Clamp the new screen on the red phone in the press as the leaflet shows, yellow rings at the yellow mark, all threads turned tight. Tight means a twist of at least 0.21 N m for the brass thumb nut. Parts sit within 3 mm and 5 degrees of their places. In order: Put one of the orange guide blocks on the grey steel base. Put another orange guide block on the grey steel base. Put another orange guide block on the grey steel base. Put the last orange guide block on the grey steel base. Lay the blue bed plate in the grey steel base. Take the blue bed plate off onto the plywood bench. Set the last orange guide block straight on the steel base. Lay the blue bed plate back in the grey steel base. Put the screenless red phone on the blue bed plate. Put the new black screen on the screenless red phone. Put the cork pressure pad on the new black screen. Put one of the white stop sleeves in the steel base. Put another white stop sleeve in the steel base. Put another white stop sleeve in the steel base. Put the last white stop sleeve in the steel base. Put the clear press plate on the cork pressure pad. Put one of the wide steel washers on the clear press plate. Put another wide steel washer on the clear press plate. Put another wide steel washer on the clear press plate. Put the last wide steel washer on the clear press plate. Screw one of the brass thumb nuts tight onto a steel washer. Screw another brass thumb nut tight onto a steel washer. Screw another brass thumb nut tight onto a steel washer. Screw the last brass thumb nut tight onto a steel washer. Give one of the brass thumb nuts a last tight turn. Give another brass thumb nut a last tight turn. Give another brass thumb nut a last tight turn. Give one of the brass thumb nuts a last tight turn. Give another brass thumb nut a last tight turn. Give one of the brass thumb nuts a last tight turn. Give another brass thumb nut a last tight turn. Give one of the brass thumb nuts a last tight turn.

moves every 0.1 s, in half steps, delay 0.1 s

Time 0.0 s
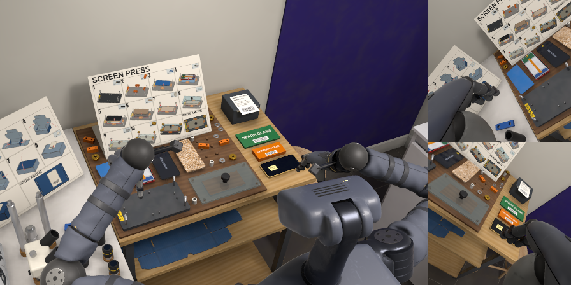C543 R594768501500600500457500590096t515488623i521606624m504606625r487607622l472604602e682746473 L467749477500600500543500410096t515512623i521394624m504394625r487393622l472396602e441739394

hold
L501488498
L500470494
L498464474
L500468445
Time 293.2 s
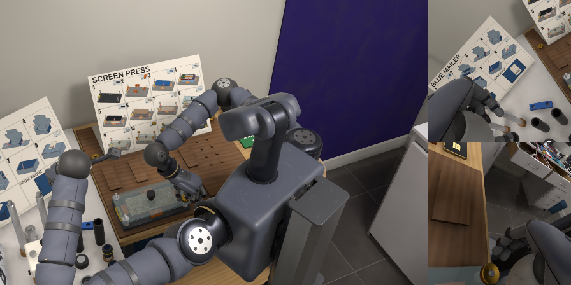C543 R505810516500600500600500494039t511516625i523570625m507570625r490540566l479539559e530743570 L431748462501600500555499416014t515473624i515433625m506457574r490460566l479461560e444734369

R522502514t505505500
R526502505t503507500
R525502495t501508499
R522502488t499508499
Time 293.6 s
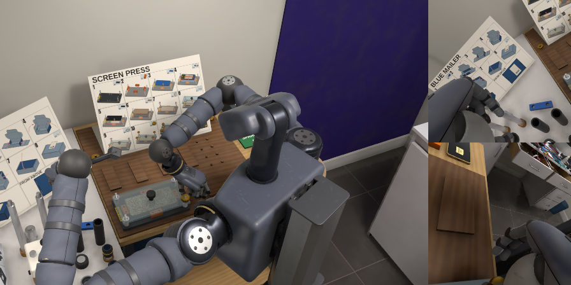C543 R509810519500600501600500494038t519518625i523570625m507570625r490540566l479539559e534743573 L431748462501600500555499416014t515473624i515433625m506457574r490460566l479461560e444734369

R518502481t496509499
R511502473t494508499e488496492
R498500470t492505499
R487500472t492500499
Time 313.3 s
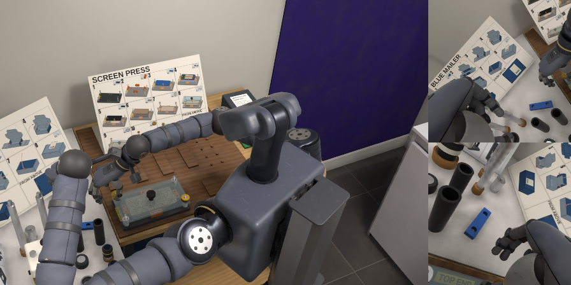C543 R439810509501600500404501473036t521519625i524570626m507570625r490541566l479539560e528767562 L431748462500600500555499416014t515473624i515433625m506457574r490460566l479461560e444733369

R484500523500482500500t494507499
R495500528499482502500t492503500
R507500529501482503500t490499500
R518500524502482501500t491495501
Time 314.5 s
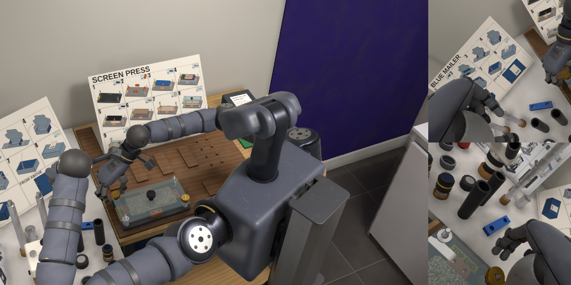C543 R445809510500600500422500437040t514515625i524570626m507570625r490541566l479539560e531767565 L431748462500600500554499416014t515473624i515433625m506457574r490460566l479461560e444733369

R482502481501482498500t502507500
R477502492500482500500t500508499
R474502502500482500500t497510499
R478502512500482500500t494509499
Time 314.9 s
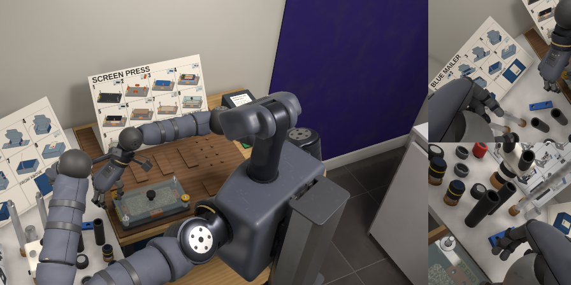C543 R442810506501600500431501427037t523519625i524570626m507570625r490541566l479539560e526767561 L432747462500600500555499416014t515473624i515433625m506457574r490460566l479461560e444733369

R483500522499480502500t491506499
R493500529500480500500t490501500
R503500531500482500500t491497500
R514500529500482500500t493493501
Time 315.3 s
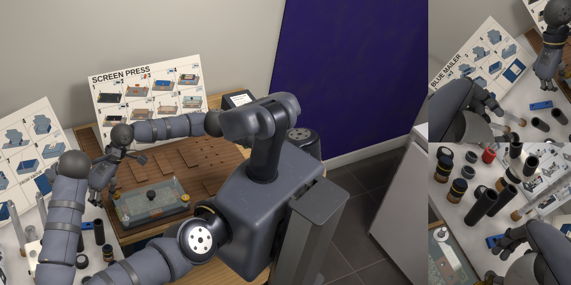C543 R439809509501600500442500418023t516532623i524570626m507570625r490541566l479539560e524766559 L431748462501600500555499416014t515473624i515433625m506457574r490460566l479461560e444733369

R523500523500482500500t496490501
R530500513500482500500t500488502
R534500503501482498500t503488502
R533502491501482498500t507490502
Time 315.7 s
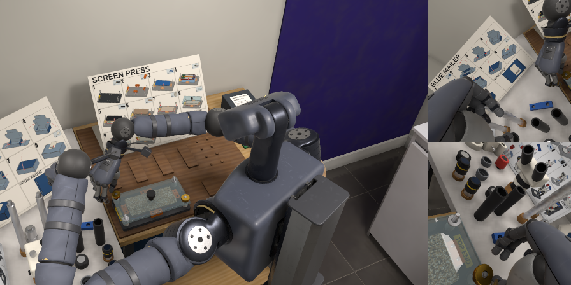C543 R443809513500600500454500411030t506525623i524570626m507570625r490541566l479539560e526767561 L431748462501600500555499416014t515473624i515433625m506457574r490460566l479461560e444733369

R528502480501482498500t509495501e503502502
R517504475500482500500t508501501e495498497
R504502472500482500500t506504500
R496502473498482499500t504507500
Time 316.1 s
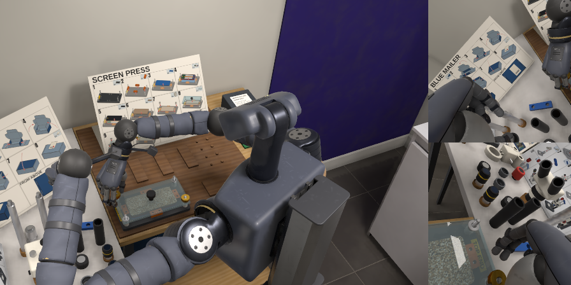C543 R448810509500600501466500406040t516515625i524570626m507570625r490541566l479539560e526767560 L431748462500600500554499416014t515473624i515433625m506457574r490460566l479461560e444733369

R487502479500482500500t501509499
R480502487500482500500t498510499
R476502496500482500500t495507499e467482471
R476500508500482500500t492506499e471476476
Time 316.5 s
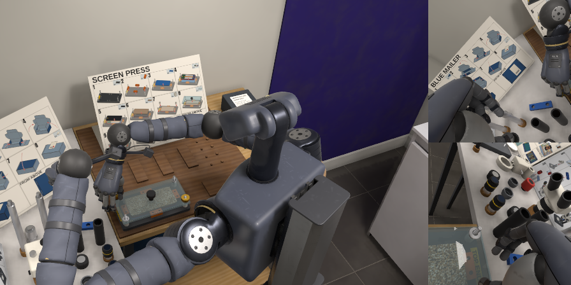C543 R446810505500600500479500402032t524523624i524570626m507570625r490541566l479539560e520765554 L432747462500600500555499416014t515473624i515433625m506457574r490460566l479461560e444733369

R479500520500482500500t491502500e476476479
R488500528500482500500t491497500e483478486
R499500533502482501500t492494501e487482494
R510500531502482501500t495491501e497482505
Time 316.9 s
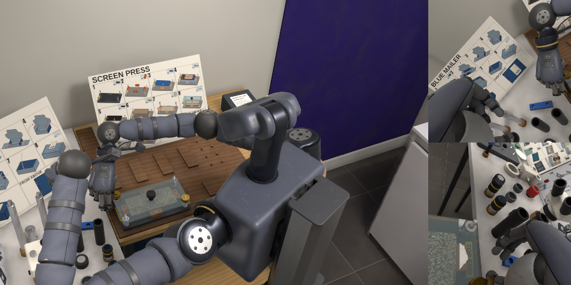C543 R442810508500600500493500400022t514533622i524570626m507570625r490541566l479539560e516761551 L431748462500600500555499416014t515473624i515433625m506457574r490460566l479461560e444733369

R520498528500482500500t499488502e506484513
R523502527501486498500t502488502e509486516
R519506529t507489502
R513508523t509494502
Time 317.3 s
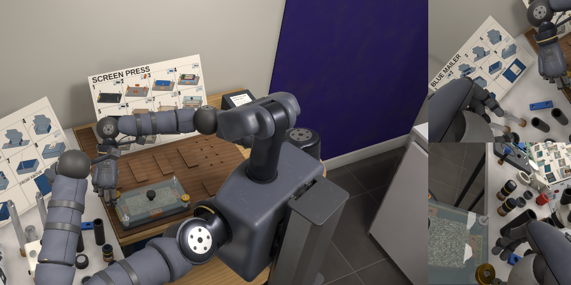C543 R445809513500600501505501400034t508521624i524570626m507570625r490541566l479539560e517758554 L431748462501600500555499416014t515473624i515433625m506457574r490460566l479461560e444733369

R507504512t505500500
Rt502504500
R500500500500500500500
hold
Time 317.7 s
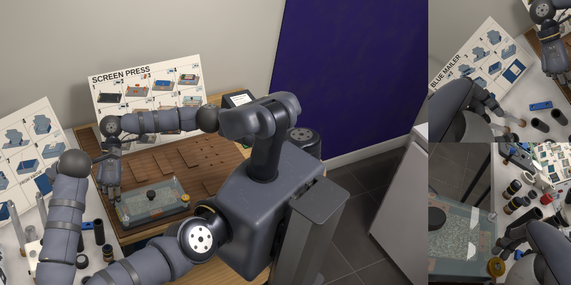C543 R446810515500600500504500400034t515521625i524570626m507570625r490541566l479539560e518759555 L431748462501600500555499416014t515473624i515433625m506457574r490460566l479461560e444733369

R499500502500524500500t500502500
R499500502500570500500
R503498492500576500500e554498560
R509494475499540502500
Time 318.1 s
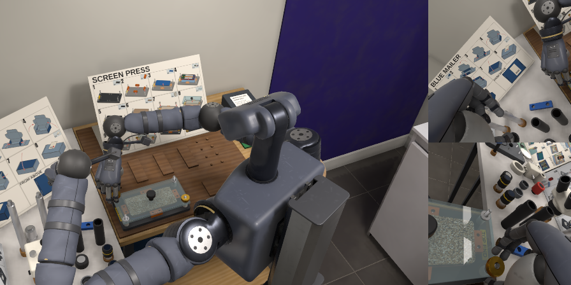C543 R446810515501600501474501404032t515523625i523570626m507570625r490541566l479539560e525759563 L431748462501600500555499416014t515473624i515433625m506457574r490460566l479461560e444733369

R509492465
R505498465500498500500
R497502469500496500500
R490502472499496502500t499508499
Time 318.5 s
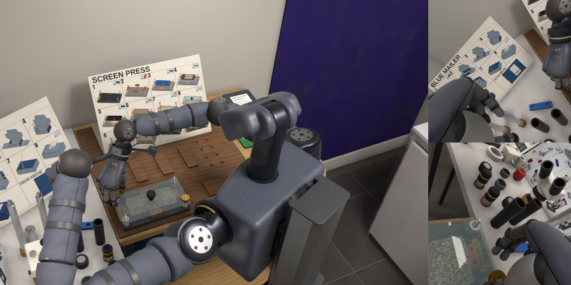C543 R448810509501600501465501406039t517517625i524570626m507570625r490541566l479539560e525759563 L431748462500600500555499416014t515473624i515433625m506457574r490460566l479461560e444733369

R482502481499496502500t497510498
R475502488500494500500t495510498
R472502498500494500500t493508498
R472500510t491504499
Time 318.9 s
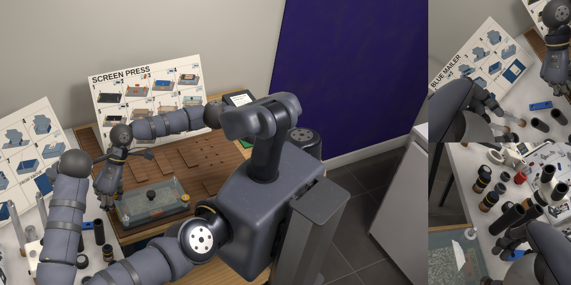C543 R445810505501600500467501405028t519527624i524570626m507570625r490541566l479539560e521759558 L432747462500600500555499416014t515473624i515433625m506457574r490460566l479461560e444733369

R479500520500496500500t494499500
R489500524500496500500t497497501
R500498524499496502500t499495501
R509498523500496500500t500494501
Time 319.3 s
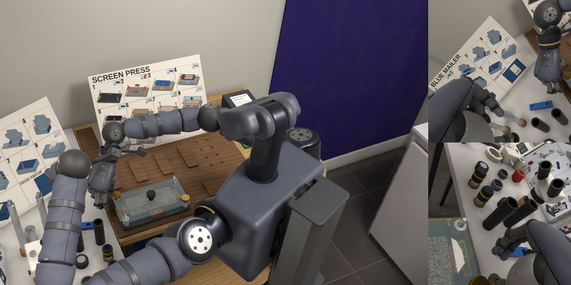C543 R441810509501600500470500405026t511529623i524570626m507570625r490541566l479539560e520759557 L431748462500600500555499416014t515473624i515433625m506457574r490460566l479461560e444733369

R515498520500496500500t502494501
R523498516t504492501
R530500508500498500500t506492502
R532500495501496498500t509494502e517496518
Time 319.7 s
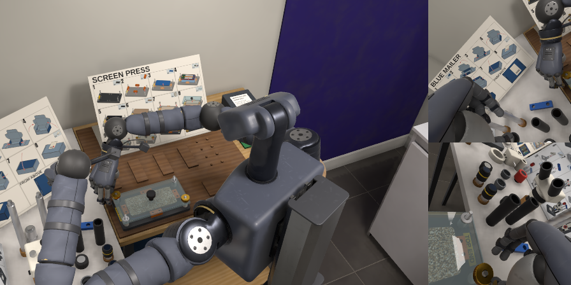C543 R443809513500600500472500404032t508523623i524570626m507570625r490541566l479539560e523760561 L431748462501600500555499416014t515473624i515433625m506457574r490460566l479461560e444733369

R527500485t510499501e509496511
R516500477500498500500t507503500e504498505
R506504473500496500500t504505500
R496504473t501505499
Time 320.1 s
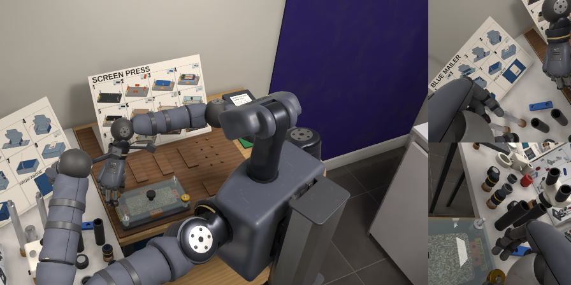C543 R448810509500600501474501403037t519518625i524570626m507570625r490541566l479539560e524759562 L431748462501600500555499416014t515473624i515433625m506457574r490460566l479461560e444733369

R488502478500496500500t499506499
R482502483t497505499
R477500492500496500500t495505499
R472500503t492504500
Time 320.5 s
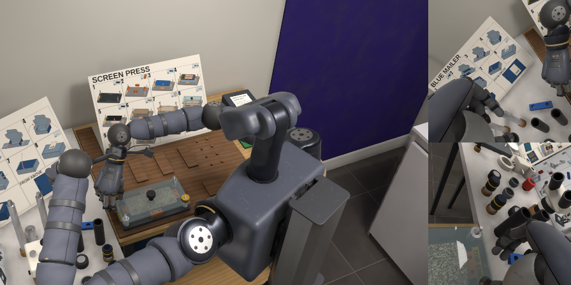C543 R446810505501600501477501403032t522523624i524570626m507570625r490541566l479539560e520759557 L432747462500600500555499416014t515473624i515433625m506457574r490460566l479461560e444733369

R475500512499496502500t491501500
R483500522t491497501
R491500528500496500500t494495501
R500498532t496493501
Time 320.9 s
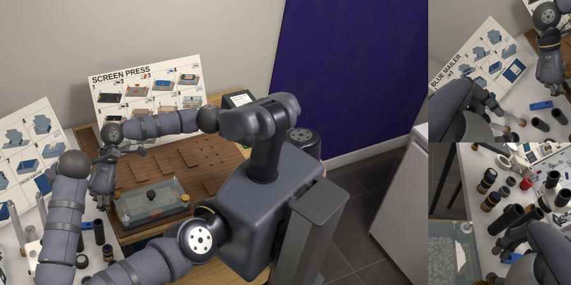C543 R441810507500600500479500402025t514531623i524570626m507570625r490541566l479539560e518759555 L431748462501600500555499416014t515473624i515433625m506457574r490460566l479461560e444733369

R510498528500496500500t498491501
R519500522t501490501
R526500515500498500500t504491501
R530500506500498500500t507492501
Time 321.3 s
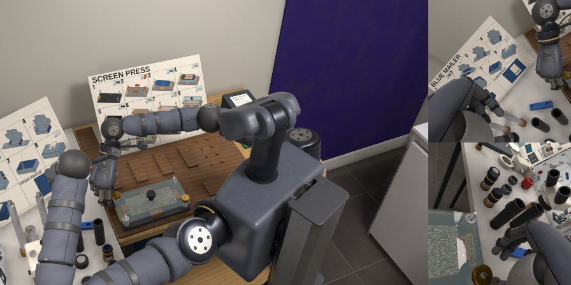C543 R443810512500600500482500402032t507523624i524570626m507570625r490541566l479539560e521759558 L431748462501600500555499416014t515473624i515433625m506457574r490460566l479461560e444733369

R529500493500496500500t509496501
R524500482t507501501e507494512
R513502477501496498500t505504500e503496502
R503502473t503506500e493498493
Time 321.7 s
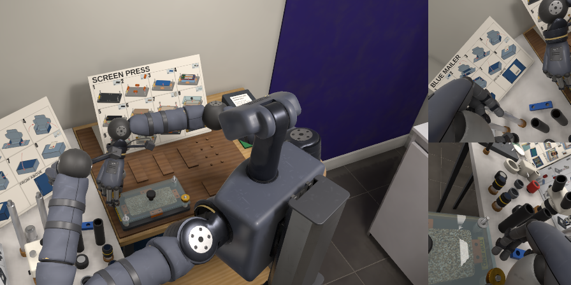C543 R449810510500600501484500401039t516516625i524570626m507570625r490541566l479539560e523759560 L431748463500600500554499416014t515473624i515433625m506457574r490460566l479461560e444733369

R495502475498496499500t501507500
R486500478t499508499
R478502486500496500500t496509499
R474502492t493508499
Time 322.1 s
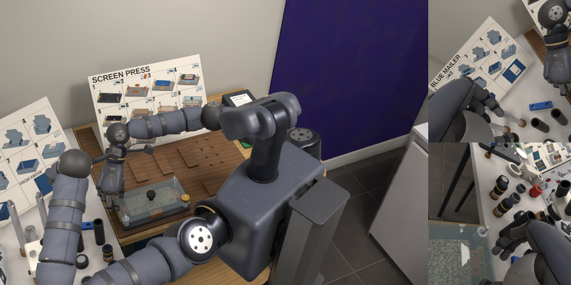C543 R448810505501600500486500401034t523521625i524570626m507570625r490541566l479539560e520759557 L432748462500600500555499416014t515473624i515433625m506457574r490460566l479461560e444733369

R472500506t491504499
R474500517500496500500t491500500
R477500520t494497500
R476500518t496494501
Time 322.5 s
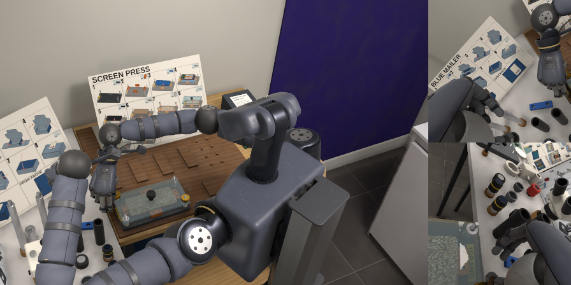C543 R442810506501600500489500401025t514530623i524570626m507570625r490541566l479539560e516759552 L431748462501600500555499416014t515473624i515433625m506457574r490460566l479461560e444733369

R487498520t500495501
R503496531t502496500
R522500536t503498500
R539504528
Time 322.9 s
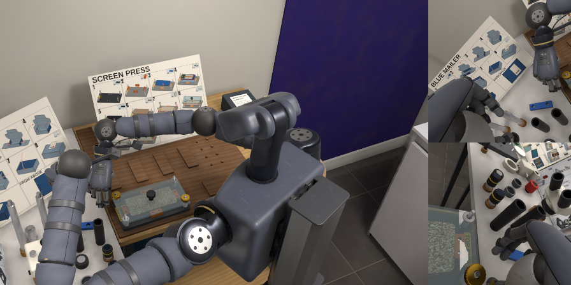C543 R441810512501600500489501401031t513524624i523570626m507570625r490541566l479539560e517759553 L431748462501600500555499416014t515473624i515433625m506457574r490460566l479461560e444733369

R537504517499490502500
R517502507500474500500
R503500499500472500500e480490479
R498500496500484500500
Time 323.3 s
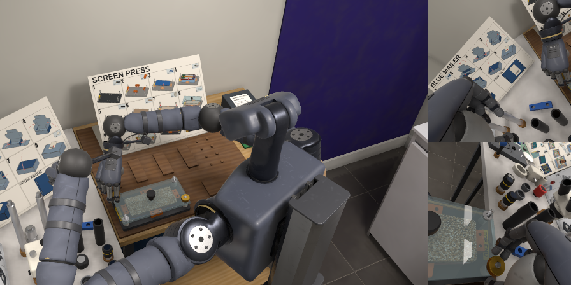C543 R446811515500600500501500400032t515523624i524570626m507570625r490541566l479539560e518759555 L432747463500600500555499416014t515473624i515433625m506457574r490460566l479461560e444733369

R500500500
hold
hold
hold
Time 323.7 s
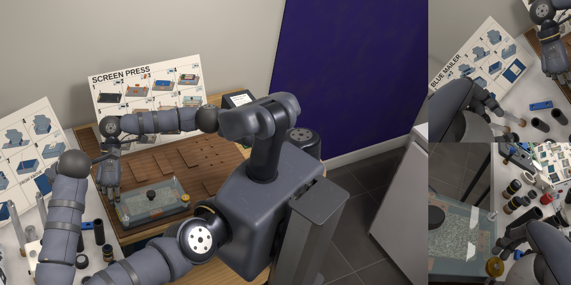C543 R446811515500600500505500400032t515523624i524570626m507570625r490541566l479539560e518759555 L431748463500600500555499416014t515473624i515433625m506457574r490460566l479461560e444733369

Rt500504500i500494499m500496500
Rm500495500
Rt500504500i500494500
Rt500504500i500496500m500495500
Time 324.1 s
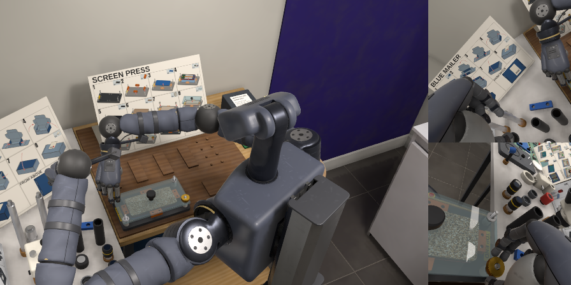C543 R446811515500600500505500400025t515526624i524565625m507566625r490541566l479539560e518759555 L431748462501600500555499416014t515473624i515433625m506457574r490460566l479461560e444733369

Rt500499500i500501500m500495500
Rt500501500i500499500m500499500
Rt501506499i500497499m500498499r500500499l500500499
Rt501509498i499495499r500500497l501500497
R502500501500508500500t501507498i499497499
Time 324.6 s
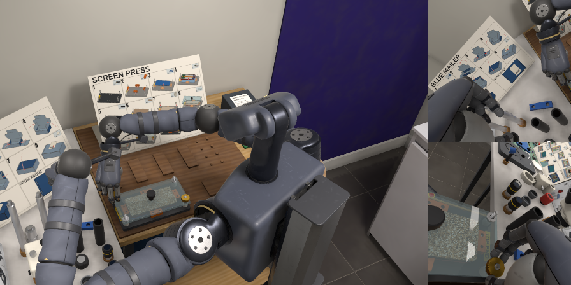C543 R446811515500600500505500400022t515527624i524564625m507564625r490541565l479539559e518759555 L431748462501600500555499416014t515473624i515433625m506457574r490460566l479461560e444733369

R500500500501546498500t501507498i499497499m499497498r500500497
R500500500500586500500r500500497l501500498
R502500501499596502500t501508498i500496499l500500498e561492567
R502500501499590502500m500497499r500500497l500500498
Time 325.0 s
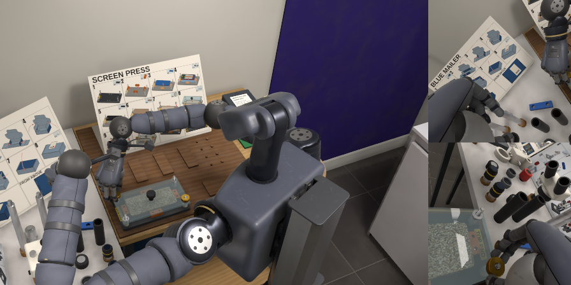C543 R446811515501600501456501410021t514528624i524564625m506565625r490540561l479539556e527759565 L431748462501600500555499416014t515473624i515433625m506457574r490460566l479461560e444733369

R500500500500584500500t502509498i499494499m500495499r500500497l500500498
R500500500500580500500t503510498l500501498e527482525
R500500500500576500500m500494498r500501497l500501498
R500500500500578500500l500501498
